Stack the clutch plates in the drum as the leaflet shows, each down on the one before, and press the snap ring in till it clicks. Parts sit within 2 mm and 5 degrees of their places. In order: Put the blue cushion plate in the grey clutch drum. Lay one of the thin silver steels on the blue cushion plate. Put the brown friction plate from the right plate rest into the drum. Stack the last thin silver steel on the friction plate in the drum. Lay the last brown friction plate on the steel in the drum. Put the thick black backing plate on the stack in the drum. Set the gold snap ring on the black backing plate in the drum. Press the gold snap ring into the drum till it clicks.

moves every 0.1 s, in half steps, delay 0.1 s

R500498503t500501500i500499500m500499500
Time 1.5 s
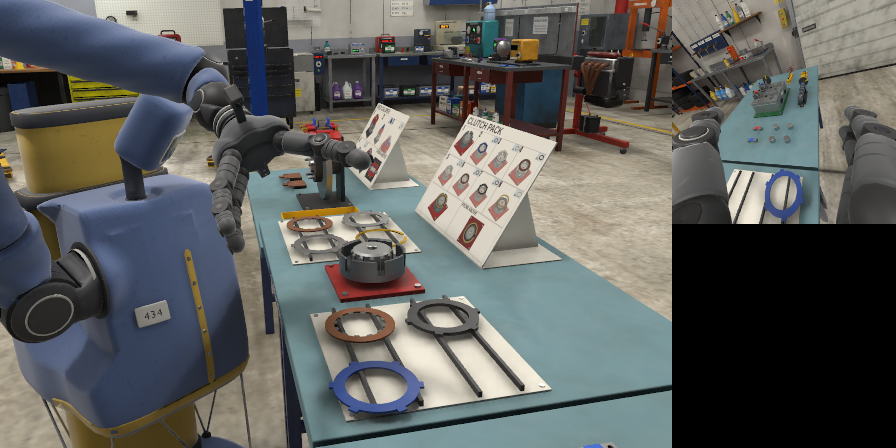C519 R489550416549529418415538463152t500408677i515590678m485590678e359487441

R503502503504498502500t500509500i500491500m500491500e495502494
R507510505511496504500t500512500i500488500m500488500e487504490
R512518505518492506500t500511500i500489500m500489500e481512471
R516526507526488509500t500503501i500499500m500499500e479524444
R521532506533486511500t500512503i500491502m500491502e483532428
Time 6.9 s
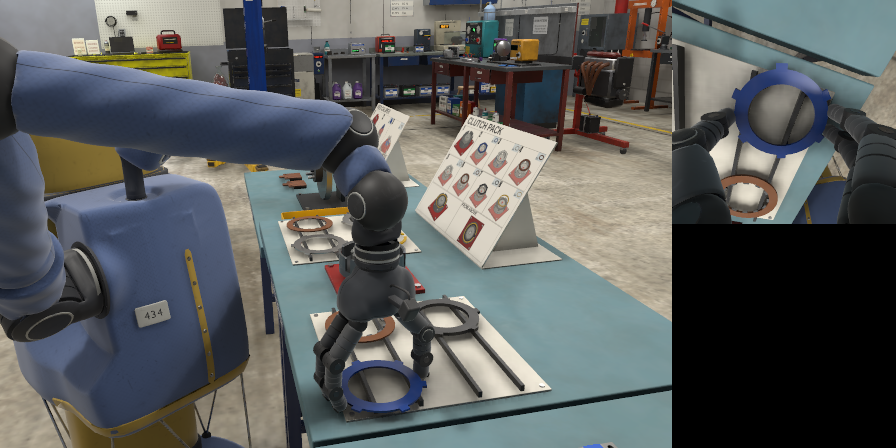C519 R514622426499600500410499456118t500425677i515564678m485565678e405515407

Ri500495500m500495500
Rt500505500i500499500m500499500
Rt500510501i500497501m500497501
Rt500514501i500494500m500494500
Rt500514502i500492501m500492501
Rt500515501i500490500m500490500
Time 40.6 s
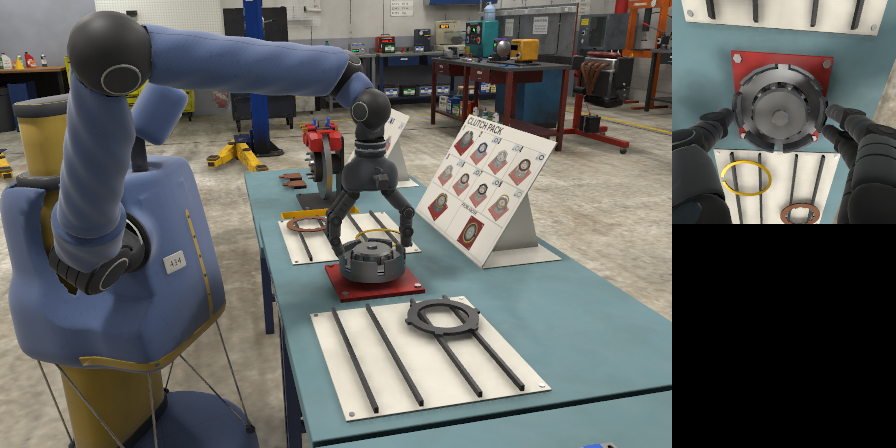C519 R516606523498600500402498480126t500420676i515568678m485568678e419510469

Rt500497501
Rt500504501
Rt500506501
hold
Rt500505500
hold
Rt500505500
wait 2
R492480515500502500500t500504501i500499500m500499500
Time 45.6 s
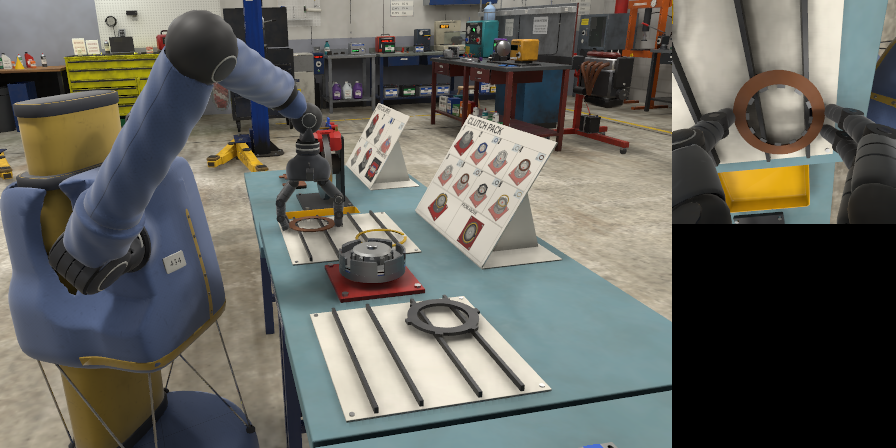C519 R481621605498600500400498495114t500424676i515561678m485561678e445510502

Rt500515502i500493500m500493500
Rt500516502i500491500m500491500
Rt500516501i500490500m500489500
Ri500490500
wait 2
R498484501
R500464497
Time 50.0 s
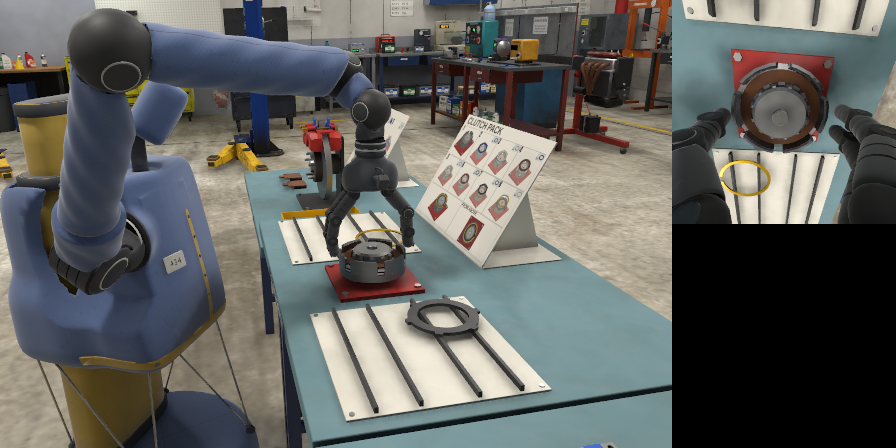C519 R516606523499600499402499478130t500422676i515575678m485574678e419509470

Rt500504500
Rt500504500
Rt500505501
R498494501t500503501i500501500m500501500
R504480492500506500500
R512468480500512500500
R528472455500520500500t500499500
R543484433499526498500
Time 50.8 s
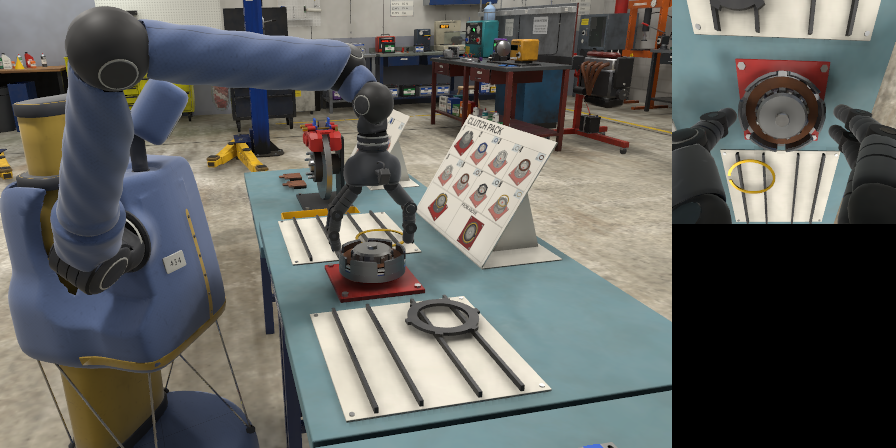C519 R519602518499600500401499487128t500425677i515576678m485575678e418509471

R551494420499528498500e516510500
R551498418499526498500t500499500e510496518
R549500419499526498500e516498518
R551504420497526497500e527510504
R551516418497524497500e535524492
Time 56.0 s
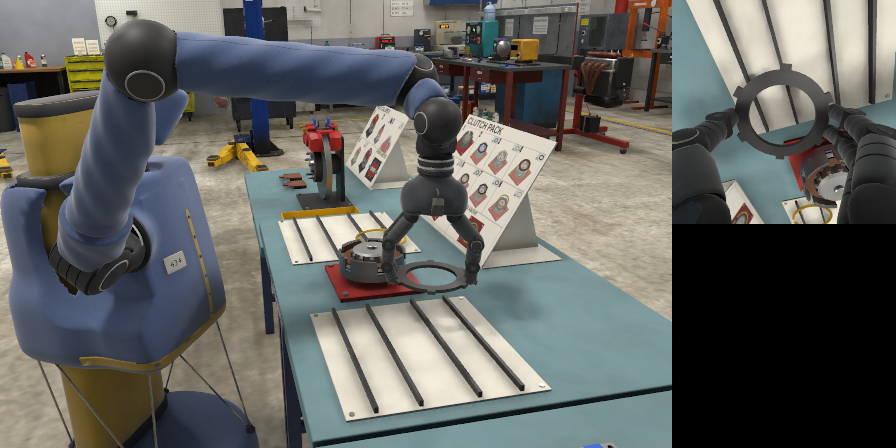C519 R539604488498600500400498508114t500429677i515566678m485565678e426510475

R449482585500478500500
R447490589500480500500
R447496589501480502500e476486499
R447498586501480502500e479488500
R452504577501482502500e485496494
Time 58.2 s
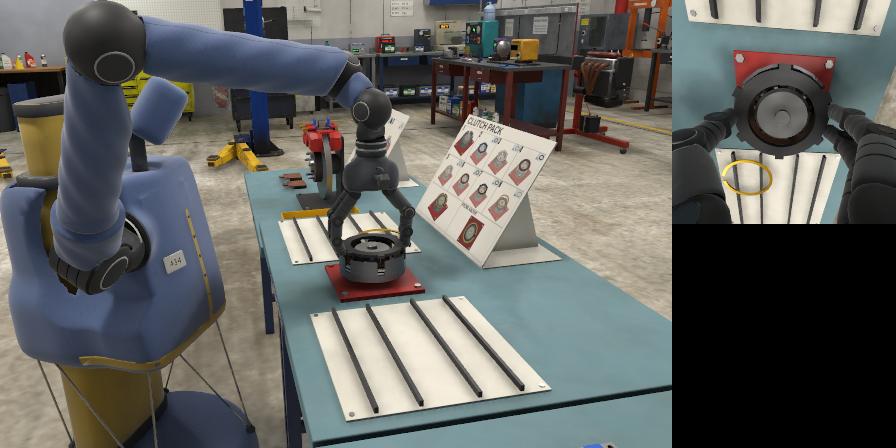C519 R517606523499600500402499479116t500427676i515566678m485566678e416506473

Rt500496500i500505500m500505500
Rt500493500i500509500m500508500
Ri500507500
hold
Rt500501500
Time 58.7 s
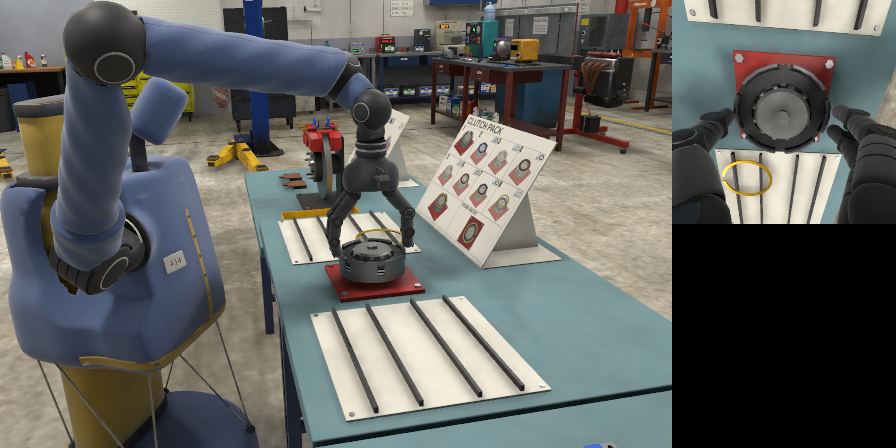C519 R517606523499600500402499479132t500420676i515575679m485574678e417507473

Rt500503501
Rt500503501
Rt500502500
hold
Rt500502500
R498494504499498498500t500502500
R499480511499494498500
R502468524500488500500
R508470553500478500500
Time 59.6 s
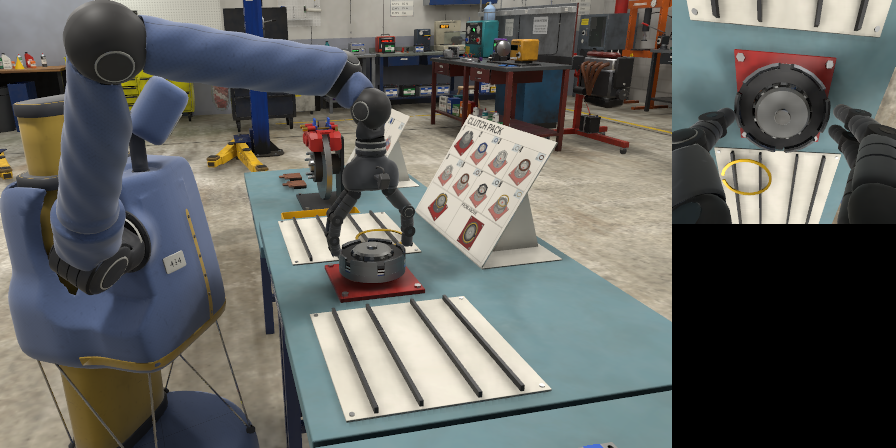C519 R517604524500600500403499476129t500424676i515576679m485575678e416505475

R513484581500472500500t500499500e524486550
R515494595500470500500
R515496598500470500500
R515500598502470499500
R515508598502470499500
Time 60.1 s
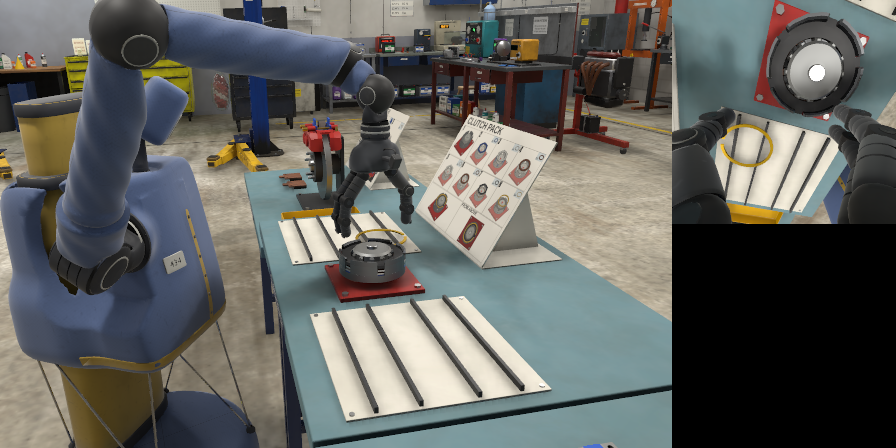C519 R521601546499600499412499452130t500423677i515576679m485575678e424502490

R513518596502474499500e540502547
R514528593502478499500
R511540585502484499500
R510546573502490499500
R507540554502494499500
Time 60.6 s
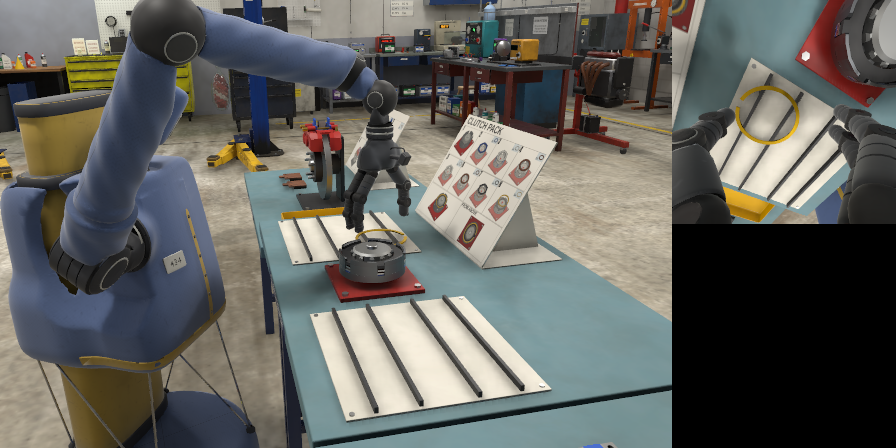C519 R525609570500600499424499435130t500423677i515576679m485575678e436504502

R505526537502496499500
R501512520
hold
hold
hold
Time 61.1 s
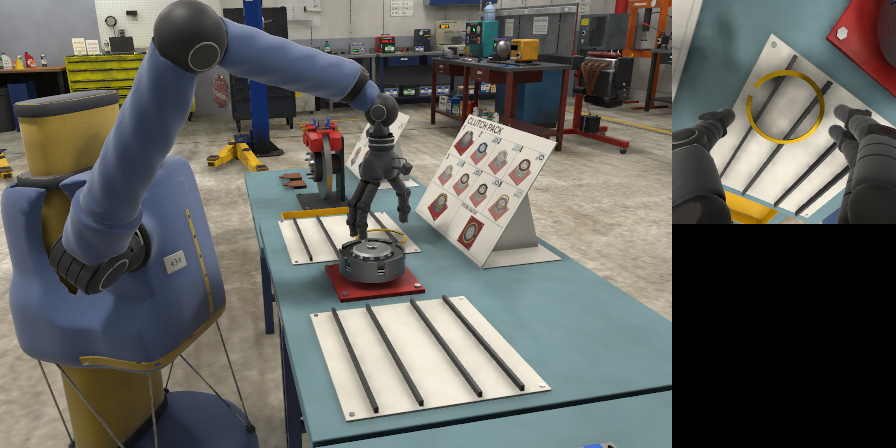C519 R526614576500600500425500433130t500423677i515576679m485575678e439506504

hold
R498516501497500503500
R496534501
R497540503497500503500
R496532501
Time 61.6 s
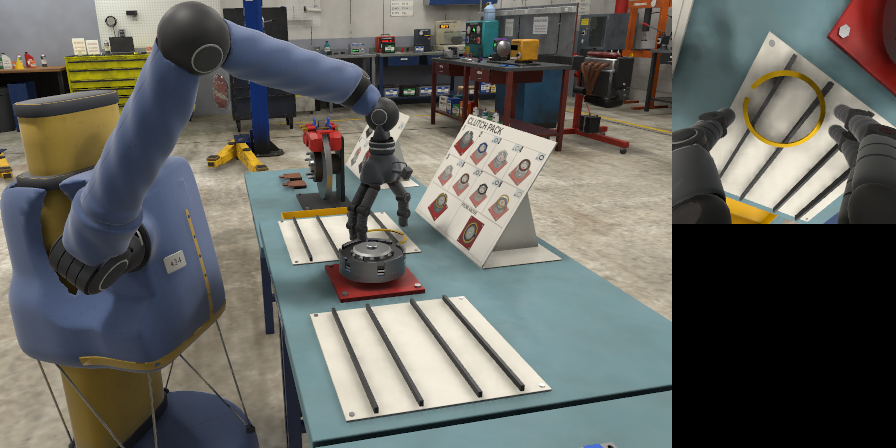C519 R525619576499600499425498434130t500423677i515576679m485575678e442508504

R497520503
hold
Rt500506501i500496500m500496500
hold
Rm500495500
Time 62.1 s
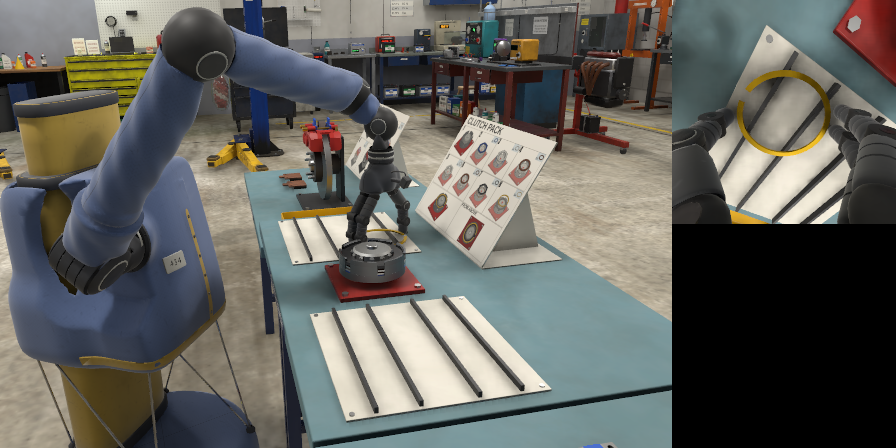C519 R525622576500600499425499434129t500423676i515574678m485574678e443509502

Ri500496500m500495500
Ri500496500m500495500
Rt500502501i500496500m500495500
Rt500501500i500496500m500494500
Ri500495500m500494500
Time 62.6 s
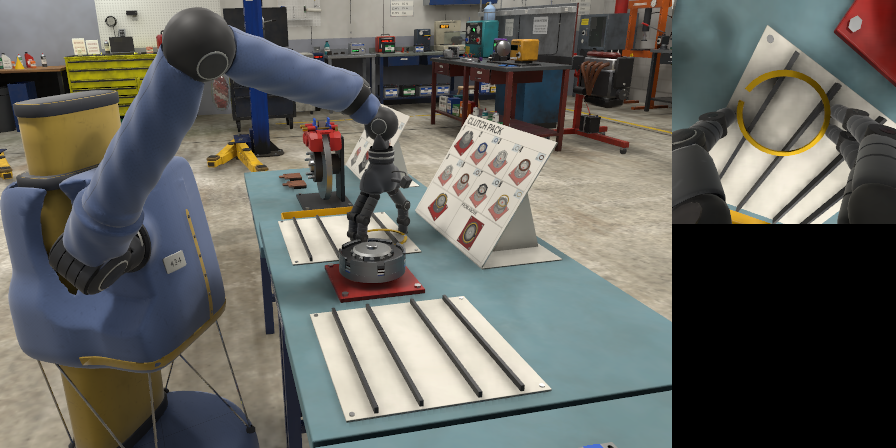C519 R525622576500600499425499434124t500423676i515570678m485568678e443509502

Rm500494500
Ri500495500m500494501
Ri500495500m500493501
Ri500494500
Ri500494500
R498504501498498501500i500500501
Ri500501500
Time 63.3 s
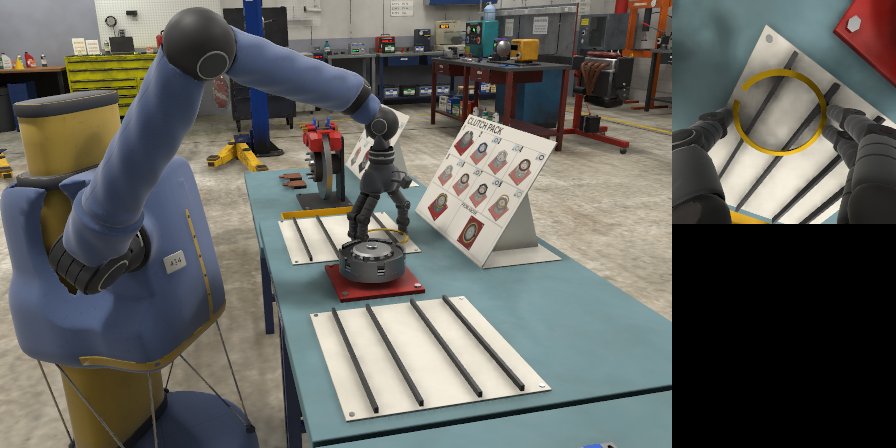C519 R525622576499600499425498434119t500422676i515564678m485564678e443509503

R500504503t500502501m500494500
Rt500508501i500498500m500498500
Rt500511501i500495500m500496500
R500504503498500501500t500514502i500493501m500493501
Rt500514502i500492501m500491501
Rt500514502i500491501m500490501
hold
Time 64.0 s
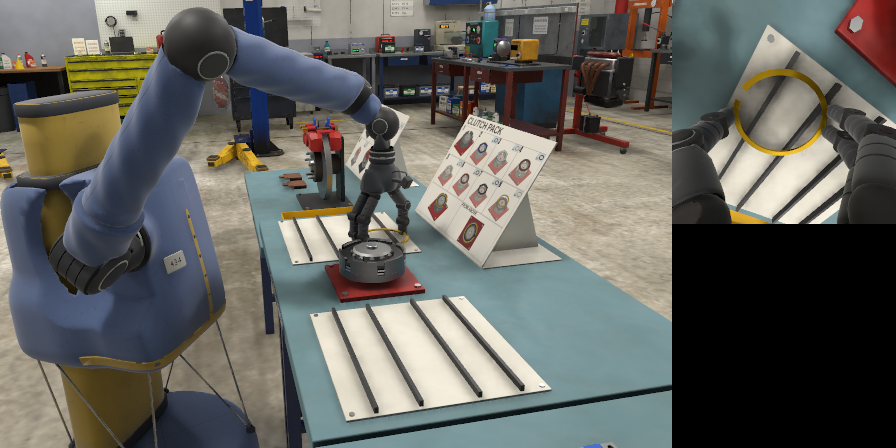C519 R525622576499600499426498433117t500425676i515564678m485563678e444509503

hold
R498486501e492490512
R497466500498502501500
R496452495498510501500
R497452490498520501500
R496458483500530500500
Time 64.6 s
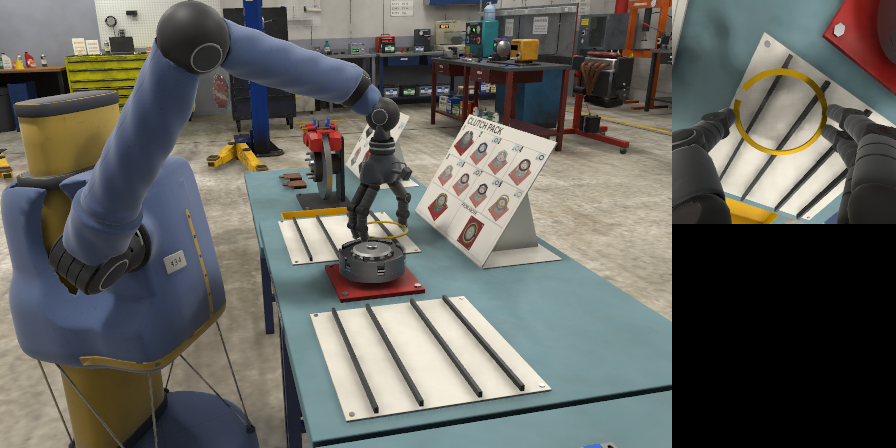C519 R525614575498600499421497439116t500425676i515565678m485563678e440505504

R495464478500536500500
R495470475500538500500
R496474480497536500500
R496476480497536500500
R495478478498536501500
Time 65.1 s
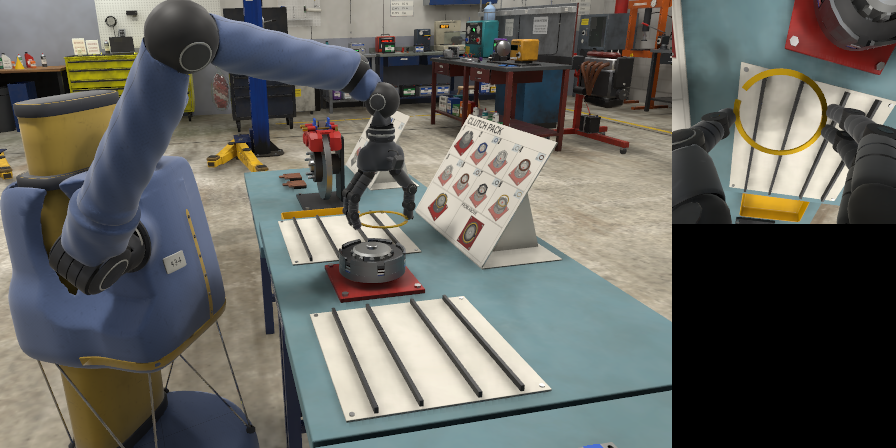C519 R524607568498600499405498469116t500425676i515565678m485563678e436505499

R495480475500536500500
R495484475500536500500
R493484470500536500500e490502479
R492484462500538500500
R492484457498536501500
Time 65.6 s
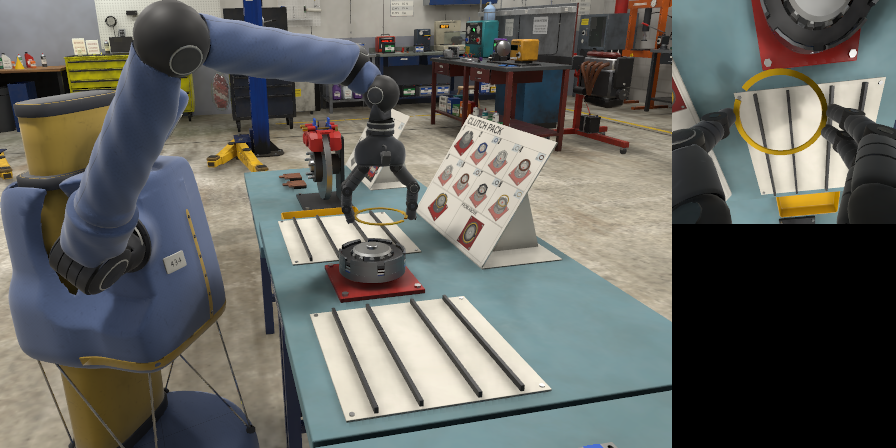C519 R523602560498600501400498503116t500425676i515565678m485563678e433506492

R491490452498536501500e478498477
R490494451500536500500e468490480
R489494449499536498500e471496472
R490496448499536498500e483506465
R491500450498538501500e489512462
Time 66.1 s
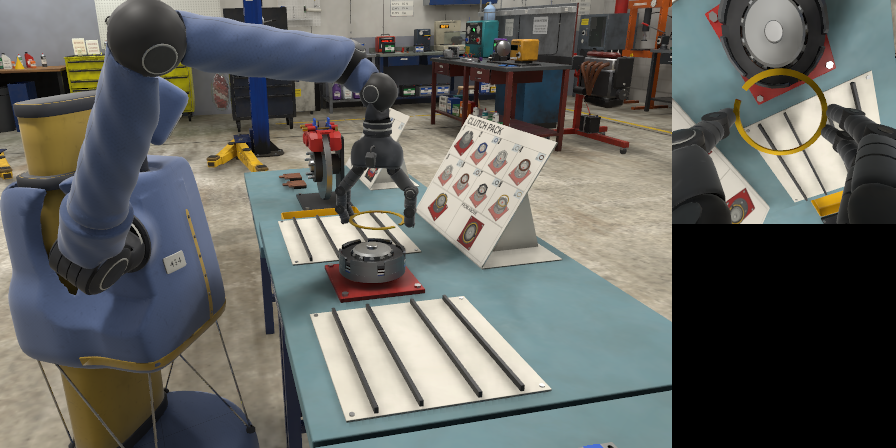C519 R520601546498600501407498536116t500425676i515565678m485563678e426506484

R491498450498538501500e489512462
R491496452500536500500e487512463
R491498452499536498500e483512465
R490500451497536500500e477502475
R491502455498532501500e473494486
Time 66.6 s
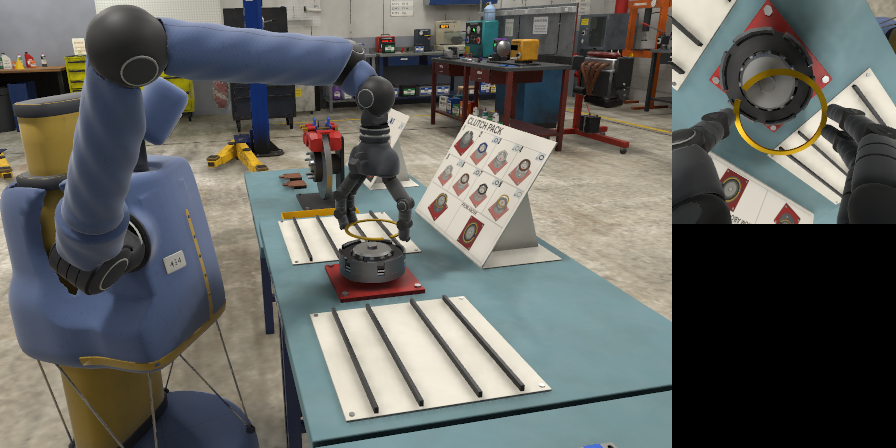C519 R519601533498600502422497563116t500425676i515565678m485563678e423508476

R492506462500528500500e480500483
R491516468500518500500e489510475
R494520474
R497512487
R499502498
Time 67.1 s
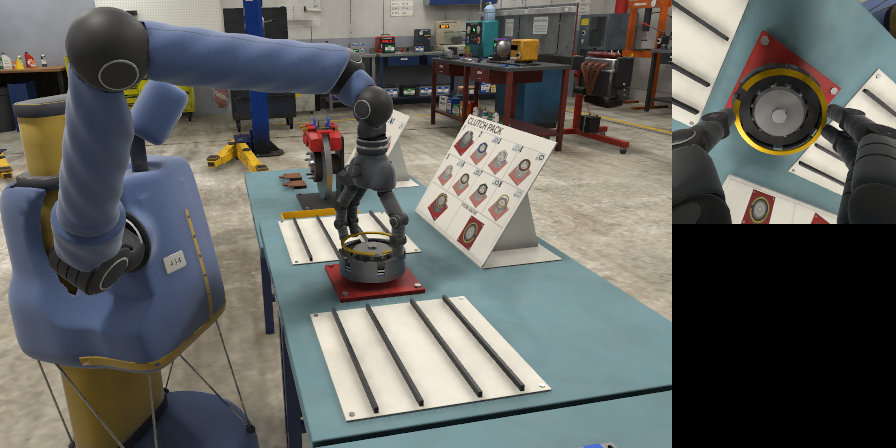C519 R517605524498600503434497575116t500425676i515565678m485563678e418509470

hold
hold
hold
R500500503497500500500
R501502504497498500500t500510501i500493500m500493500
Rt500503500i500498500m500498500
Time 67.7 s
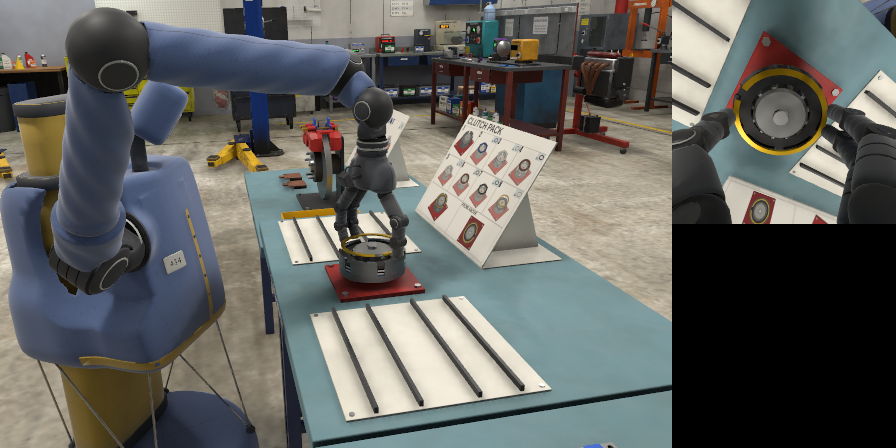C519 R517606524498600501434498575116t500425676i515565678m485563678e418509471

Rt500499500i500501500m500501500
Rt500498500i500502500m500502500
Rt500497500i500503500m500503500
Rt500496500i500504500m500504500
Rt500494500i500509500m500511500
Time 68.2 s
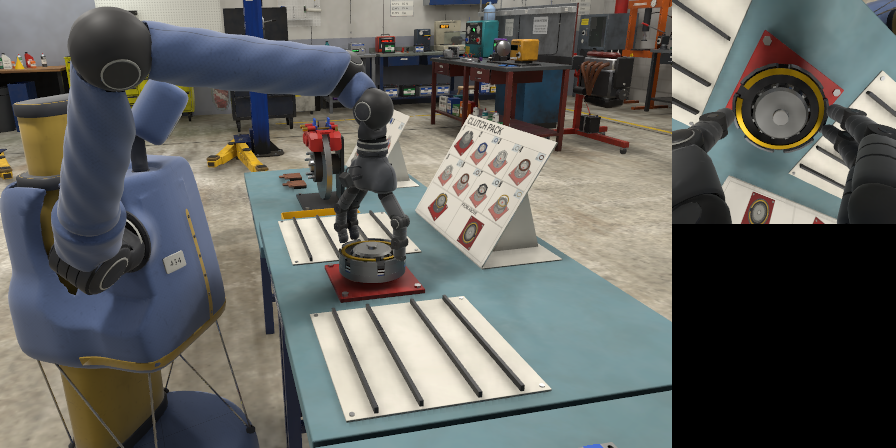C519 R517606524498600501433498574123t500421675i515568678m485566678e418509471

Rt500498501
Rt500503501i500506500
hold
hold
Rt500502500
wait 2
Rt500501501
Rt500502501
hold
R498496501t500501500i500496500m500496500
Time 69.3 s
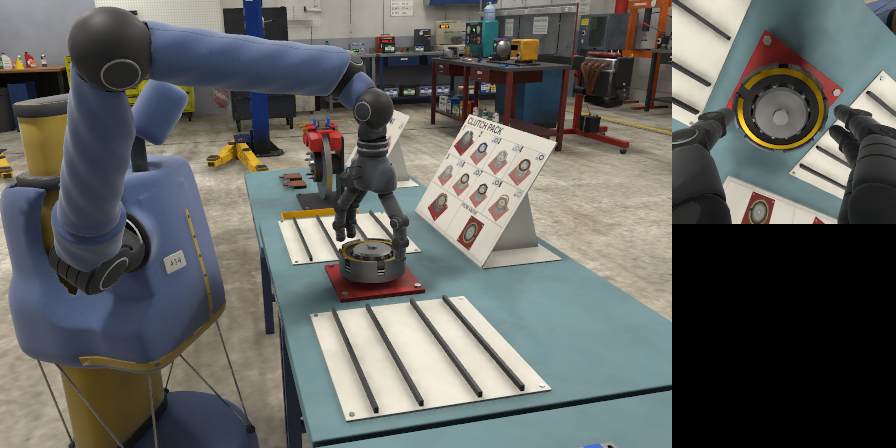C519 R517606524498600501433498574131t500422677i515576678m485576678e418509471

R499490498499500498500i500488500m500488500
R502486496497500497500m500488500
R500488497i500488500m500488500
Rt500505500i500499500m500499500
Rt500516502i500492501m500492501
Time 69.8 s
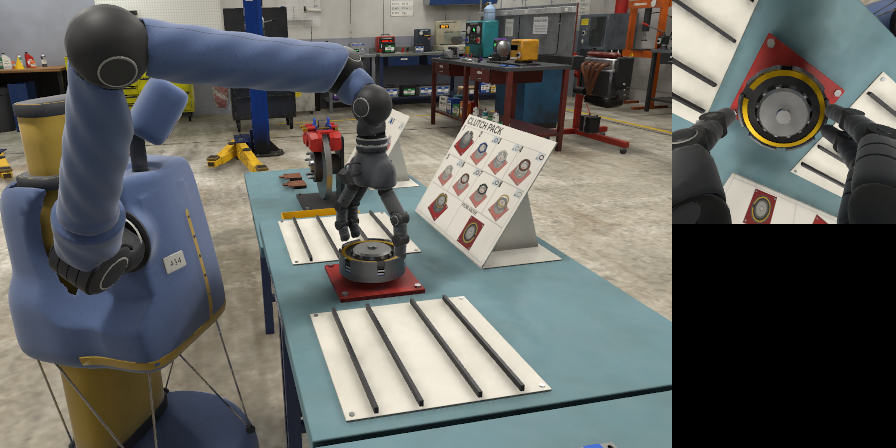C519 R517604523500600500433500574116t500424677i515562678m485562678e417508472

R500498503t500507500i500494500m500493500
Rt500511500i500489500m500488500
Rt500508499i500496500m500496500
Rt500510499i500496500m500495500
Rt500509500i500497500
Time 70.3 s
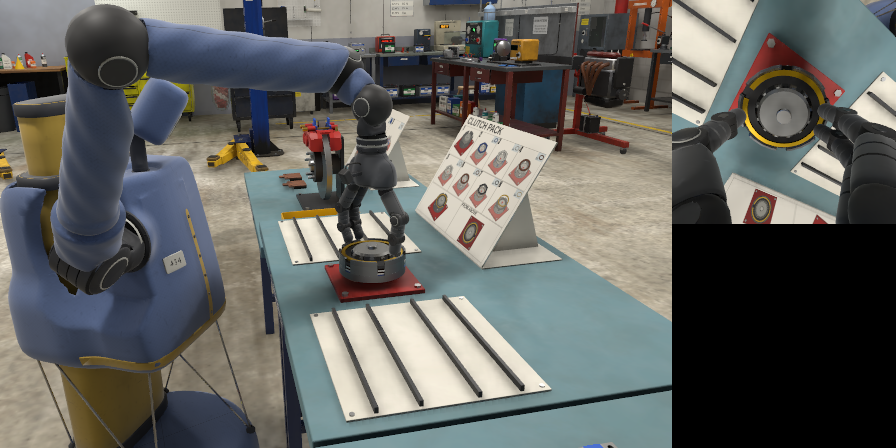C519 R518604523500600500433500574091t500441677i515554678m485553678e417508472

Rt500499500m500497500
Rt500509500i500489499m500489499
Rt500502500i500499500m500499500
Rt500503500m500501500
Rt500500499i500504500m500505500
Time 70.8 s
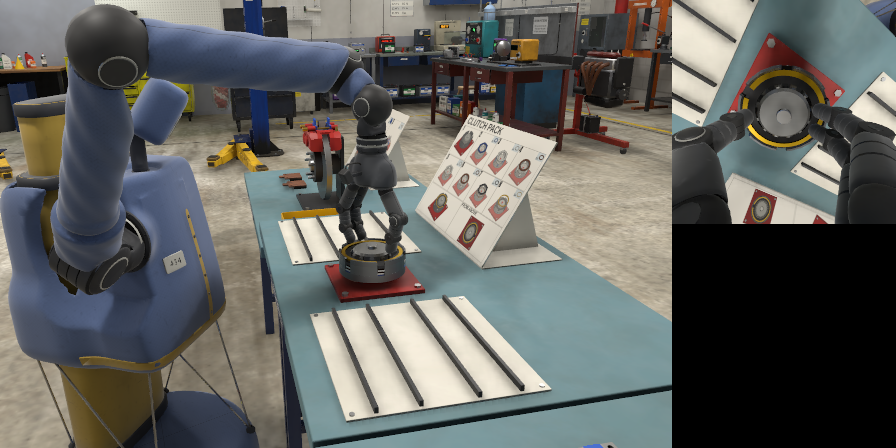C519 R518604523500600500433500574079t500447677i515549678m485548678e417508472

hold
R500504503t500501500
R500512503
R498516501
R497514503
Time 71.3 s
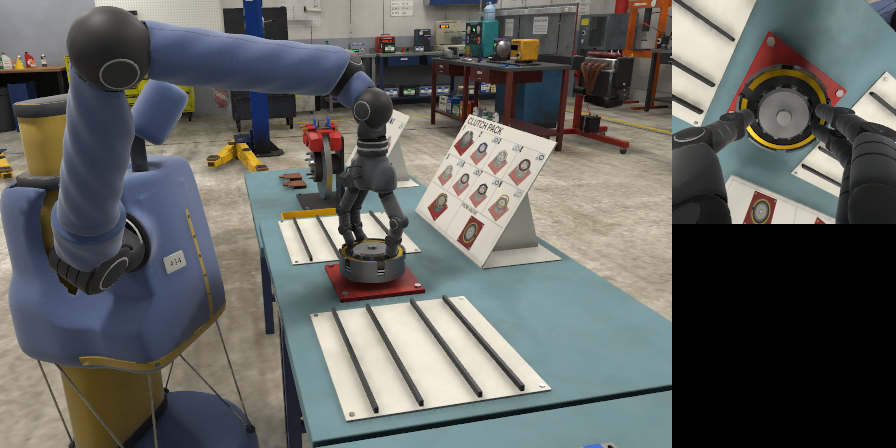C519 R518606523500600500433500574081t500448677i515551678m485551678e418509471

R497518503
R498524501m500501501
Rt500501500
R500522500499500498500i500502501
hold
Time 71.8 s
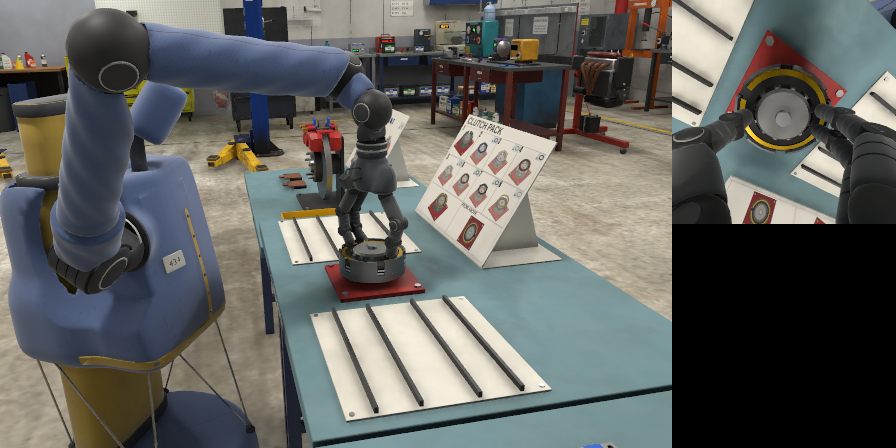C519 R518606523500600501433499574081t500447676i515550677m485550677e419509470

Ri500502502m500502502
R498522501
hold
hold
R497502503498500494500t500501501
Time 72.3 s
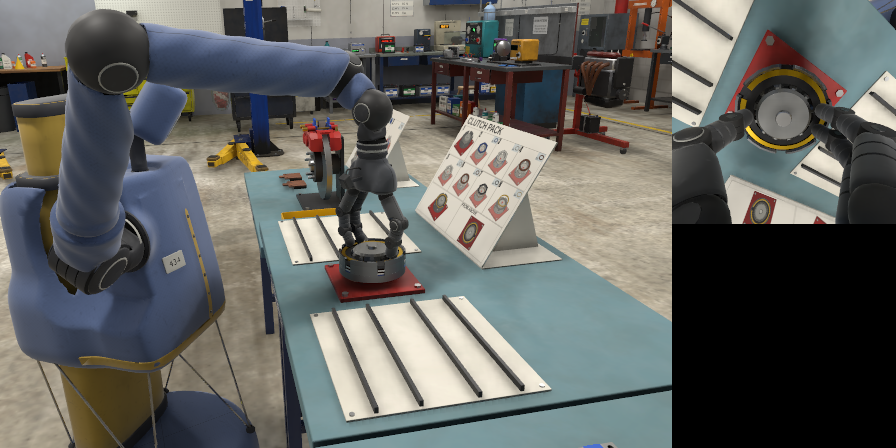C519 R518606523500600501433499574081t500447676i515550678m485550678e419510470

R497478503495500488500t500497501i500507502m500507502e472490495
R494440502494500481500t500488500i500517500m500517500e448478497
R488406505495500475500t500480500i500522499m500521499e432472494
R478408505495500473500t500474499i500524498m500524498e424480481
R468426506497500471500t500480500i500518499m500519499e420490471
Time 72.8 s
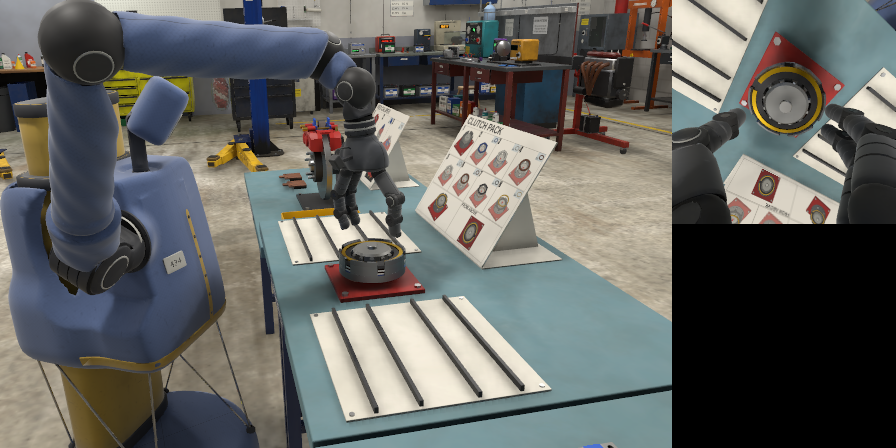C519 R516591523516599498434512574120t500429677i515572678m485571679e405505468

R461440507497500471500t500487499
R457444508497500471500t500494500m500504500
R452448509497500471500
R451450510497500471500t500499500e434518453
R451450510497500471500e445528447
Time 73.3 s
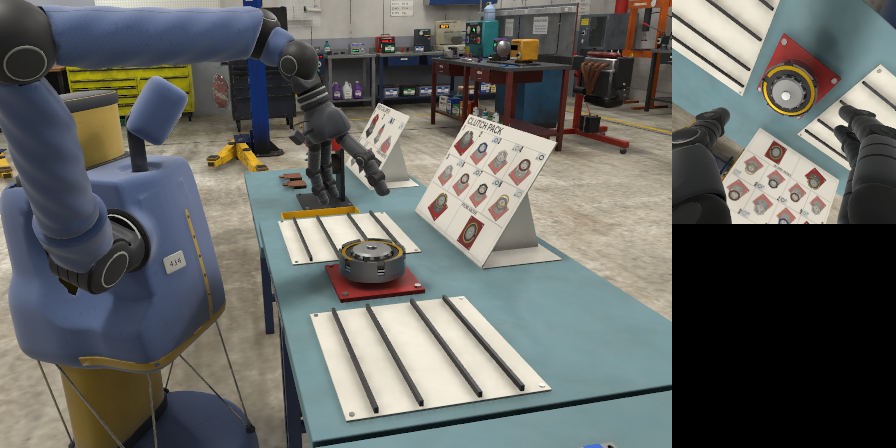C519 R505576524542591495440532573145t500415677i515582678m485583678e384506459

R454452508498500473500e446526454
R464460507498500479500
R474470506498500486500
R487486506499500493500
hold
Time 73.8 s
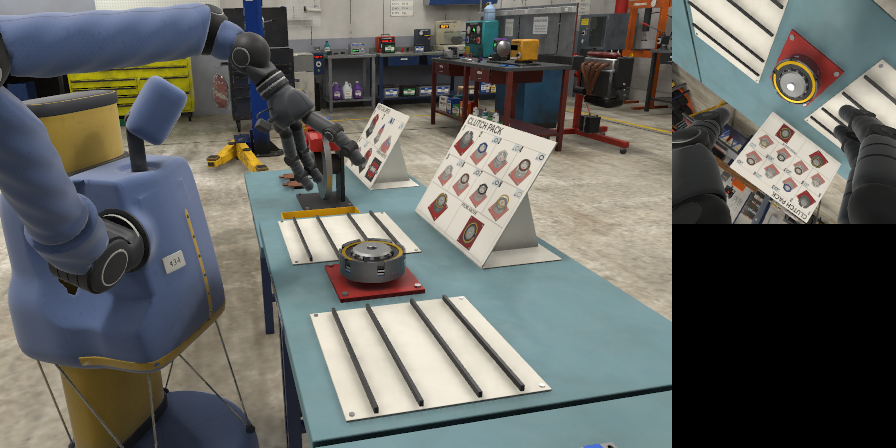C519 R497567525557582493447543573144t500416677i515582678m485583678e374509453

hold
hold
hold
hold
hold
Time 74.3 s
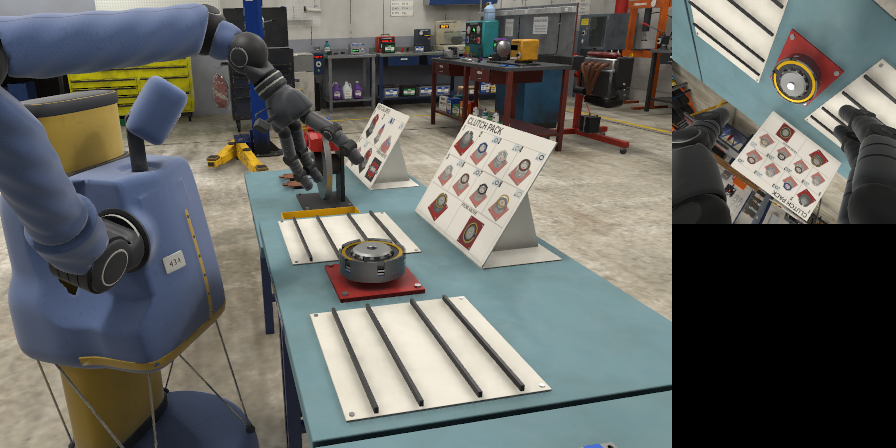C519 R497568525557582493447543573144t500416677i515582678m485583678e373509453

hold
hold
hold
hold
